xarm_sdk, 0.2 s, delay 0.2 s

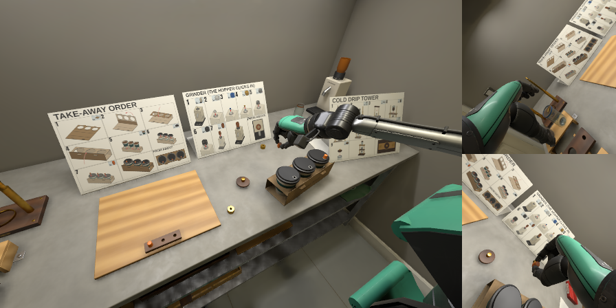R 478 -419 214, 29 -10 -95, 95 17 27, 1, tips 15 36 123, 16 59 124, 6 45 63, -10 42 56, -22 41 51. L 422 403 245, 47 3 -88, -83 35 -43, 96, tips 15 10 124, 21 -104 125, 4 -104 125, -12 -105 122, -28 -102 104. Base. Head -26 36. Camera 113 -39 574, 68 -36 -64, -44 -90 4
right.set_servo_cartesian([477.6, -419.5, 214.1, 164.2, 8.2, 98.1])
right.set_gripper_position(7)
right.move_thumb(15.2, 36.1, 122.6)
right.move_index(15.9, 58.8, 123.8)
right.move_middle(6.3, 44.9, 62.7)
right.move_ring(-10.4, 41.9, 56.4)
right.move_little(-21.7, 41.5, 51.3)
left.set_servo_cartesian([422.1, 403.3, 245.0, -153.9, 10.8, -107.5])
left.set_gripper_position(850)
left.move_thumb(15.2, 10.0, 123.7)
left.move_index(21.0, -104.4, 124.7)
left.move_middle(3.9, -104.1, 125.1)
left.move_ring(-12.3, -105.1, 121.8)
left.move_little(-27.6, -101.7, 103.7)
base.move(0.0, 0.0, 0.0)
head.move(-26.5, 35.6)

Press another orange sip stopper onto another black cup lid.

right.set_servo_cartesian([439.6, -509.8, 177.9, 174.0, 3.6, 86.4])
right.set_gripper_position(0)
right.move_thumb(15.9, 45.0, 119.6)
right.move_index(17.2, 50.2, 120.8)
right.move_middle(6.2, 44.9, 62.6)
right.move_ring(-10.6, 42.1, 56.2)
right.move_little(-21.3, 41.5, 51.2)
left.set_servo_cartesian([422.2, 403.4, 244.8, -153.9, 10.8, -107.5])
left.move_thumb(15.4, 10.0, 123.9)
left.move_index(21.0, -104.4, 124.8)
left.move_middle(3.9, -104.2, 125.1)
left.move_ring(-12.2, -105.3, 121.7)
left.move_little(-27.9, -103.1, 102.9)
head.move(-26.4, 35.6)
